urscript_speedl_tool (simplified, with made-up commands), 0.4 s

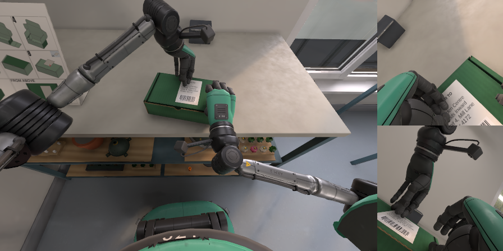R 72 332 322, -1 57 82, 0 -82 57, 19, tips 15 30 125, 21 64 125, 4 64 125, -12 64 122, -27 66 110. L -2 340 401, -1 98 -22, -40 -21 -89, 3, tips 15 -36 124, 21 -54 124, 4 -54 124, -12 -58 122, -27 -60 109. Base. Head -6 46. Camera 1206, 2 84 53, 100 -2 0

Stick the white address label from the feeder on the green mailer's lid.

right: speedl(in_tool([0.001, 0.009, -0.004, 0.00, 0.00, 0.00]), a=5)
right: rq_move(130)
right: set_thumb([-0.002, -0.012, -0.001])
right: set_index([0.000, 0.010, 0.000])
right: set_middle([0.000, 0.010, 0.000])
right: set_ring([0.000, 0.010, 0.000])
right: set_little([0.000, 0.010, 0.000])
left: speedl(in_tool([-0.003, 0.001, -0.008, 0.00, 0.00, 0.00]), a=5)
left: rq_move(219)
left: set_thumb([0.002, 0.009, -0.001])
left: set_index([-0.001, -0.018, 0.002])
left: set_middle([0.000, -0.017, 0.002])
left: set_ring([0.000, -0.009, 0.000])
left: set_little([0.000, -0.008, 0.000])
set_base([0.000, 0.000, 0.000])
set_head([0.00, 0.00])
